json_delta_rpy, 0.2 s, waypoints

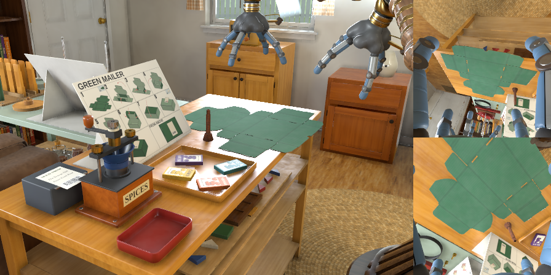R 766 -44 255, 0 0 -100, 8 100 0, 195, tips 0 -137 159, 138 0 162, 0 138 162, -138 0 162. L 392 26 268, 41 -24 -88, -61 65 -45, 195, tips 0 110 179, 110 0 179, 0 -110 179, -110 0 179. Base. Camera 165 1340 537, 46 -81 -37, -87 -50 0

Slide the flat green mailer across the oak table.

{"right": {"position": {"x": 0.2, "y": -0.7, "z": -4.7}, "thumb": {"thumb_x": 0.0, "thumb_y": -0.7, "thumb_z": -0.3}, "index": {"index_x": -0.3, "index_y": 0.0, "index_z": 0.4}, "middle": {"middle_x": 0.0, "middle_y": -0.3, "middle_z": 0.4}, "ring": {"ring_x": 0.3, "ring_y": 0.0, "ring_z": 0.4}}, "left": {"position": {"x": 0.1, "y": 0.3, "z": -5.3}, "rotation": {"roll": 0.1, "pitch": 0.0, "yaw": 0.0}}, "base": {"forward": 0.1, "left": 0.2, "turn_left": 0.0}}
